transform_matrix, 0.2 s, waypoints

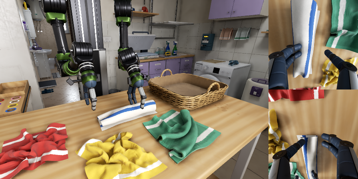R 534 -170 978, 0 0 -100, -100 1 0, 44, tips 0 -31 145, 12 30 147, -12 30 146. L 595 33 956, 14 0 -99, 99 0 14, 62, tips 0 40 145, 12 -39 147, -12 -39 146. Base. Camera 1108 -289 1263, -80 47 -36, 51 86 0
right matrix: -0.013 -1.000 0.001 0.534 -1.000 0.013 -0.004 -0.170 0.004 -0.001 -1.000 0.978; gripper: 0.044; thumb: 0.000 -0.031 0.145; index: 0.012 0.030 0.147; middle: -0.012 0.030 0.146
left matrix: 0.002 0.990 0.140 0.595 1.000 -0.002 -0.004 0.033 -0.003 0.140 -0.990 0.956; gripper: 0.062; thumb: 0.000 0.040 0.145; index: 0.012 -0.039 0.147; middle: -0.012 -0.039 0.146
base: 0.000 0.000 0.000

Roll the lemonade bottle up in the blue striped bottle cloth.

right matrix: -0.013 -1.000 0.000 0.534 -1.000 0.013 -0.004 -0.170 0.004 0.000 -1.000 0.978; index: 0.012 0.031 0.146
left matrix: 0.002 0.990 0.141 0.608 1.000 -0.002 -0.004 0.033 -0.004 0.141 -0.990 0.954; middle: -0.012 -0.039 0.147
